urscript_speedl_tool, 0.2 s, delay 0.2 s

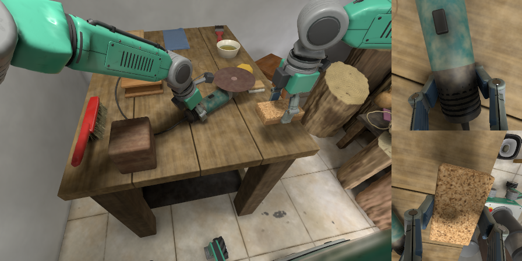R 228 349 364, 0 100 0, 20 0 -98, 60. L 4 448 455, 28 93 24, 66 0 -75, 49. Camera 468, 0 77 64, 100 0 0

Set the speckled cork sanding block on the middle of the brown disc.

speedl(in_tool([-0.035, -0.167, -0.006, 0.00, 0.00, 0.00]), a=5) # right
rq_move(143) # right
speedl(in_tool([0.000, 0.000, 0.000, 0.00, 0.00, 0.00]), a=5) # left
rq_move(168) # left
